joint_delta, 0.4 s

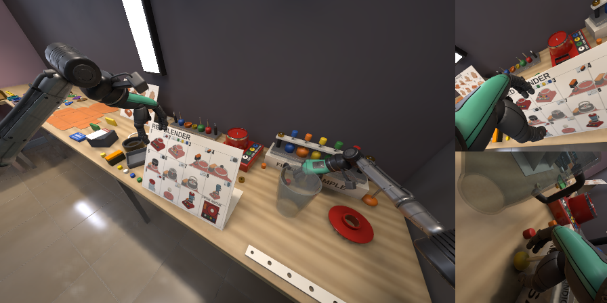R joints 43 42 -32 56 88 -68 -91, 571 -355 33, 23 -5 -97, 27 96 1, 46, tips 15 16 124, 24 77 125, 6 77 125, -10 40 66, -21 39 60. L joints 59 52 -31 113 61 -93 27, 500 219 335, 0 0 -100, -97 25 -1, 64, tips 15 -7 124, 24 -86 125, 6 -86 126, -10 -40 66, -21 -39 60. Torso joints 328. Base. Head 0 36. Camera 109 0 577, 78 0 -63, 0 -100 0

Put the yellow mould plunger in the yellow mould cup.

R500481499464498511471499t500500500i500499500m500500500r500500500l500500500 L501499499498499500500501t500500500i500500500m500500500l500500500 B500500500 E499499
